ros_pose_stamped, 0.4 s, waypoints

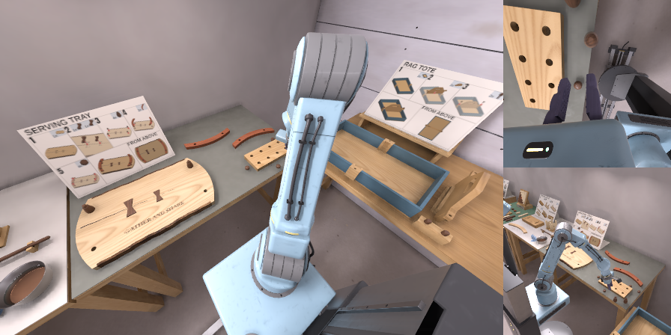R 351 -343 106, 9 -29 -95, -94 -34 1, 26. Base. Camera 4 139 616, 54 -39 -75, -58 -81 0
pose: {position: {x: 0.3512, y: -0.3428, z: 0.1056}, orientation: {x: 0.808, y: -0.568, z: 0.123, w: 0.093}}
gripper: {position: 0.0258}
base: {forward: 0.0000, left: 0.0000, turn_left: 0.000}

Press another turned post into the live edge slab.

pose: {position: {x: 0.3336, y: -0.3936, z: 0.0890}, orientation: {x: 0.783, y: -0.604, z: 0.115, w: 0.096}}
gripper: {position: 0.0298}
base: {forward: 0.0000, left: 0.0002, turn_left: 0.000}
